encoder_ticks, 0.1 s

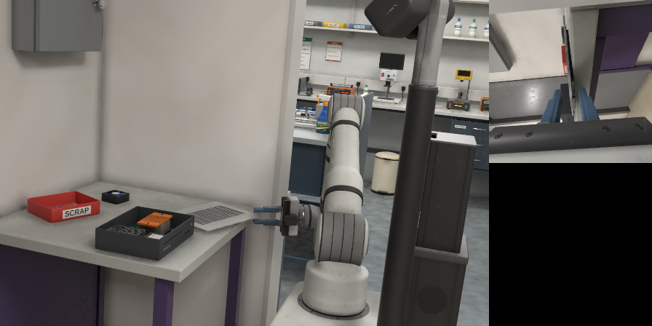R joints 78 47 113 -102 -92 -71, 363 -378 8, 92 40 -4, -3 -2 -100, 25. Torso joints 389. Camera -110 1328 544, 29 -93 -21, -95 -31 8
2937,2584,3339,891,1004,1238,25,389

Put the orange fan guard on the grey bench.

2952,2584,3335,877,999,1241,25,389
